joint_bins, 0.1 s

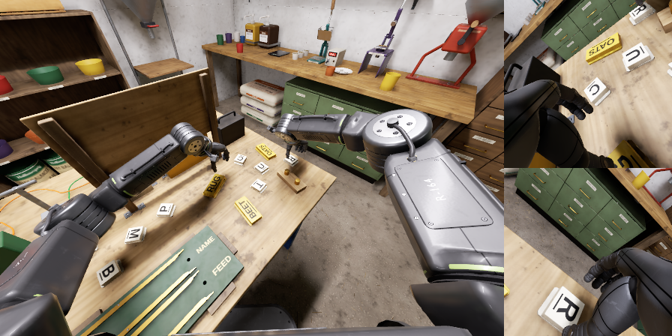R joints 97 17 -125 61 73 -67 102, 681 -197 56, 1 0 -100, 67 -74 0, 56, tips 12 5 104, 18 74 105, 3 74 105, -10 75 102, -23 76 92. L joints 58 34 -57 94 52 -70 20, 593 104 83, 0 0 -100, -87 50 1, 56, tips 13 -5 105, 20 -73 106, 5 -74 105, -8 -34 56, -18 -33 50. Torso joints 688. Base. Camera 135 -2 539, 69 -2 -73, -3 -100 0

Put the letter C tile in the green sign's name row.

128 128 128 128 128 128 128 179 128 128 128 128 128 128 128 128 128 128 128 128 128 128 128 135 110 127 97 127 136 120 178 128 128 128 128 128 128 128 128 128 128 128 128 128 128 128 128 128 128 128
